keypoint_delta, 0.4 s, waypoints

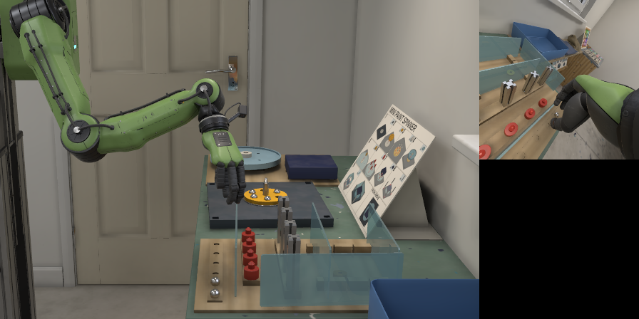R -15 451 1351, 0 100 0, 35 0 -94, 27, tips 15 26 124, 24 67 125, 6 68 125, -10 40 66. Base. Camera 627, 0 27 96, 100 -1 0

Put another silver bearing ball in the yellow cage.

R476511415519499498483499501t500500500i500500500m500499500r500500500 B500500500
